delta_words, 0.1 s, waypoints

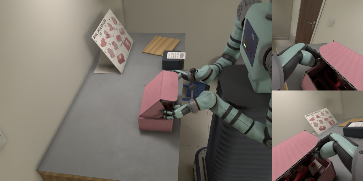R 95 806 1013, -87 40 -29, -32 -1 95, 5, tips 13 30 104, 18 50 106, 4 45 105. L 62 808 794, -78 41 47, 52 1 85, 0, tips 13 -33 105, 21 -46 107, 3 -44 104. Base. Camera 937, -5 64 76, 100 8 0

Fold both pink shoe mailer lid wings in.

R right 30 up 10 away 30 tipaway 1 ccw 10 tipright 1 open 26t500484500i499515498m500515500 L right 1 away 1 cw 1t502483494i496520491m500502499 B500501500
